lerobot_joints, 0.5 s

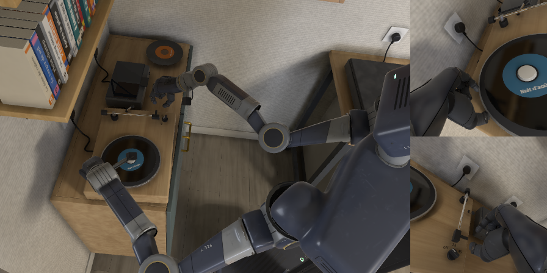R joints -40 68 51 41 -21 -54 -35, 690 115 154, 15 11 -98, 79 59 19, 11, tips 15 28 124, 15 65 125, 6 44 74, -10 40 66, -21 39 60. L joints 66 71 -88 68 75 -47 2, 589 422 90, -1 -8 -100, -100 -1 1, 28, tips 14 -17 124, 14 -77 125, 6 -43 72, -10 -41 64, -21 -39 58. Torso joints 598. Camera 67 554 1088, 36 -42 -83, -65 -75 10
{"right_j1.pos": -39.9, "right_j2.pos": 68.0, "right_j3.pos": 51.2, "right_j4.pos": 40.8, "right_j5.pos": -21.0, "right_j6.pos": -54.0, "right_j7.pos": -35.1, "right_grip.pos": 12, "right_thumb_x.pos": 14.7, "right_thumb_y.pos": 27.9, "right_thumb_z.pos": 124.1, "right_index_x.pos": 15.0, "right_index_y.pos": 65.3, "right_index_z.pos": 125.0, "right_middle_x.pos": 6.1, "right_middle_y.pos": 43.6, "right_middle_z.pos": 74.4, "right_ring_x.pos": -10.1, "right_ring_y.pos": 40.3, "right_ring_z.pos": 66.3, "right_little_x.pos": -21.4, "right_little_y.pos": 38.9, "right_little_z.pos": 59.6, "left_j1.pos": 66.5, "left_j2.pos": 71.2, "left_j3.pos": -88.3, "left_j4.pos": 67.6, "left_j5.pos": 75.1, "left_j6.pos": -47.5, "left_j7.pos": 2.4, "left_grip.pos": 29, "left_thumb_x.pos": 13.6, "left_thumb_y.pos": -17.2, "left_thumb_z.pos": 124.4, "left_index_x.pos": 14.4, "left_index_y.pos": -77.1, "left_index_z.pos": 125.1, "left_middle_x.pos": 6.2, "left_middle_y.pos": -43.5, "left_middle_z.pos": 72.1, "left_ring_x.pos": -9.6, "left_ring_y.pos": -40.8, "left_ring_z.pos": 64.1, "left_little_x.pos": -20.9, "left_little_y.pos": -39.5, "left_little_z.pos": 58.1, "t1.pos": 598.4}

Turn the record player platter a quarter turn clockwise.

{"right_j1.pos": -36.7, "right_j2.pos": 67.2, "right_j3.pos": 51.4, "right_j4.pos": 32.4, "right_j5.pos": -16.8, "right_j6.pos": -47.1, "right_j7.pos": -39.9, "right_grip.pos": 12, "right_thumb_x.pos": 14.5, "right_thumb_y.pos": 27.4, "right_thumb_z.pos": 124.4, "right_index_x.pos": 14.6, "right_index_y.pos": 65.9, "right_index_z.pos": 125.1, "right_middle_x.pos": 6.0, "right_middle_y.pos": 43.5, "right_middle_z.pos": 74.4, "right_ring_x.pos": -10.1, "right_ring_y.pos": 40.4, "right_ring_z.pos": 65.6, "right_little_x.pos": -21.1, "right_little_y.pos": 39.7, "right_little_z.pos": 59.2, "left_j1.pos": 54.5, "left_j2.pos": 70.7, "left_j3.pos": -77.9, "left_j4.pos": 46.3, "left_j5.pos": 93.8, "left_j6.pos": -56.2, "left_j7.pos": -37.1, "left_grip.pos": 29, "left_thumb_x.pos": 15.3, "left_thumb_y.pos": -17.6, "left_thumb_z.pos": 124.2, "left_index_x.pos": 15.3, "left_index_y.pos": -75.7, "left_index_z.pos": 125.1, "left_middle_x.pos": 6.2, "left_middle_y.pos": -43.5, "left_middle_z.pos": 72.7, "left_ring_x.pos": -9.6, "left_ring_y.pos": -40.8, "left_ring_z.pos": 64.5, "left_little_x.pos": -21.0, "left_little_y.pos": -39.5, "left_little_z.pos": 57.8, "t1.pos": 598.5}
